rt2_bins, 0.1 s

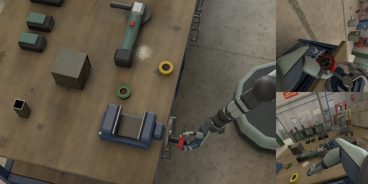R 492 -46 273, 43 82 -38, 89 -46 1, 81, tips 13 -10 103, 18 89 104, 3 90 105, -11 90 102. L 468 576 22, 89 43 15, 7 -45 89, 55, tips 13 -6 105, 18 -74 105, 3 -73 105, -10 -68 102. Camera 409 1191 1791, 15 -40 -90, -97 -25 -5

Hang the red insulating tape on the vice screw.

0 128 128 128 128 128 128 0 128 128 128 128 128 128 128 128 128 128 128 128 134 129 127 128 128 128 128 128 128 128 128 128 128 128 128 128 128 128 128
